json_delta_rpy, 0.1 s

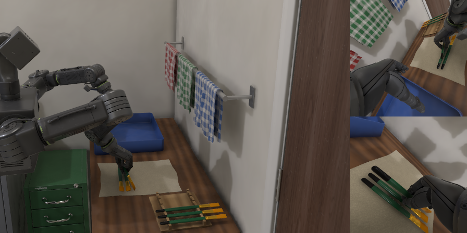R 430 45 34, 0 0 -100, 100 -9 0, 0, tips 12 36 104, 20 41 105, 5 42 105, -8 36 48, -18 34 44. L 430 271 182, 0 0 -100, -82 57 0, 81, tips 13 10 103, 18 -89 104, 3 -90 105, -11 -90 102, -24 -88 86. Base. Camera 205 -1436 781, 26 91 -33, 96 -27 2

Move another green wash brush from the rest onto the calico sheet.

{"right": {"position": {"x": -0.2, "y": 0.8, "z": -1.9}}}
